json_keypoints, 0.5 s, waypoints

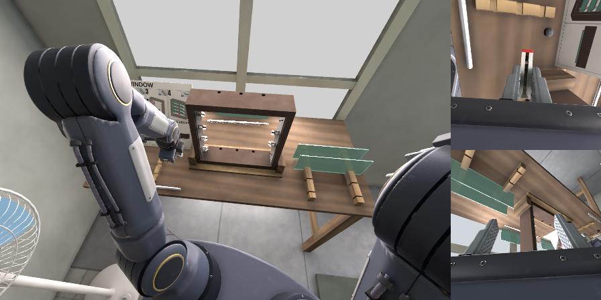R 425 -243 377, 22 38 -90, -87 50 0, 81. L 398 399 130, 25 21 -95, 92 26 30, 15. Base. Camera 42 30 750, 57 24 -78, 39 -92 0
{"right": {"points": [398.6, -289.0, 485.1, 468.8, -268.3, 377.4, 381.2, -217.7, 377.6]}, "left": {"points": [367.7, 374.6, 243.2, 413.6, 403.9, 134.8, 381.4, 394.9, 124.4]}, "base": [0.0, 0.0, 0.000]}

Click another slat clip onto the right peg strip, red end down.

{"right": {"points": [398.4, -289.2, 485.0, 468.7, -268.5, 377.4, 381.2, -217.8, 377.4]}, "left": {"points": [387.3, 244.3, 245.2, 462.6, 223.7, 153.4, 446.0, 220.2, 142.8]}}
